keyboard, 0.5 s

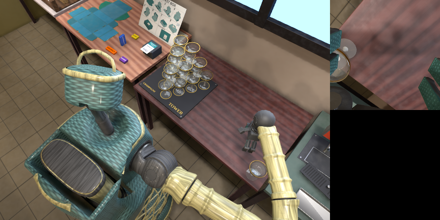R 407 1074 468, -2 100 1, 27 -1 96, 112. Base. Camera 1279, -3 85 53, 100 3 0

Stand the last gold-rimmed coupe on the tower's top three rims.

> d45 f44 s95
